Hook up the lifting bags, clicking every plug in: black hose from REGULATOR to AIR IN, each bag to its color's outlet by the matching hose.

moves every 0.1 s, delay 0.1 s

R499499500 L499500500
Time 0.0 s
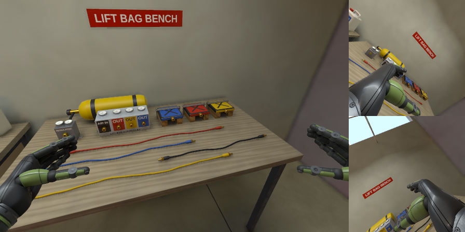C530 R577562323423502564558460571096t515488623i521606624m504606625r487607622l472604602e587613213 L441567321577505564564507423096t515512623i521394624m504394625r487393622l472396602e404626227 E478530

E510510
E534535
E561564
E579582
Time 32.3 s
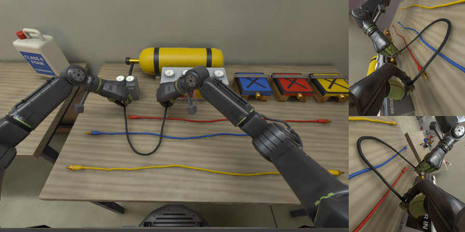C553 R491632369499593536400500499001t521538625i523555627m505553625r490543556l478542551e567599305 L442632369500593536400500501000t524461624i525446627m510445626r490457556l478458551e391587289 E500553

R504500494 L499501495t496468484
R503500495t497523490i499489496m500491494r500499502l500499501 Lt494479490i497511494m496511493r500501502l500501501
R502500497t495502497i501504498m501505498r500498505l501499502 L499500498t492499498i499494500m496496498r500502507l501501503
Rt494487499i501514499m501514499r500496507l501498507 L499499499t491515500i500486500m497486500r500502506l501503506
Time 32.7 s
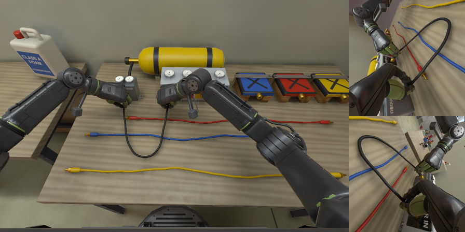C553 R492632365500593537400500500001t521538625i523554627m505554626r490543556l478542551e570600300 L442632365500593537400500501000t524460624i524445626m510445626r490458556l478458551e388586283 E500553

R500498498t493484501i500516499m501516500r500498507l501499505 L500498499t491518501i500485500m498487500l501502507
R500493499t496484501i500514500 L501494500t494517501i500489499m499489500r500500502
R501488500t499494500i500505499m501504500r500501503l500500502 L501488499501500500500t498506500i500496499m500496499r500500502
R502475500502500500500r500500502 L501474499503500500500t500501500r500500502
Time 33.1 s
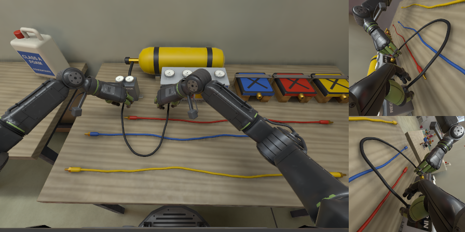C553 R492631365500593537400500500032t515524625i524570626m506570626r490540564l479540557e570600300 L442632365500593537400500500031t515476624i524430626m506430626r490460563l479461558e388586283 E500553

R503463500505500500500t500502500i500499500m500499500 L501462499504500500500m500501500r500500502l500500501
R503457500506500500500l500499501 L501456499505500500500t501499500r500500502
R503459501506500500500 L501459499506500500500
R502474501 L501474500
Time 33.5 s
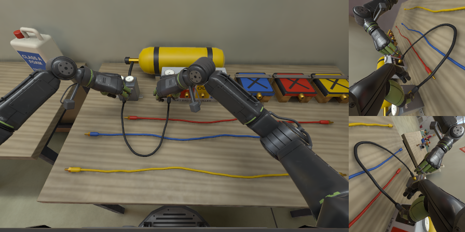C553 R493617365500590543400500500032t515523624i524570625m506570625r490540566l479539559e572595302 L442618366500591542400500501033t515477624i524429625m506429625r490460565l478461560e386582283 E500553

hold
hold
hold
hold
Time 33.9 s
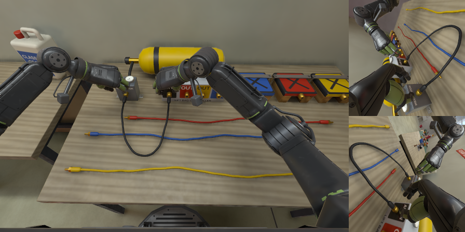C553 R493611366500589545400500500032t515524624i524570625m506570625r490540566l478539559e572593304 L442611366500589545400500500032t515477624i524429625m506430625r490460566l478461560e385580283 E500553

hold
L501498498
hold
R501499499 B499499500
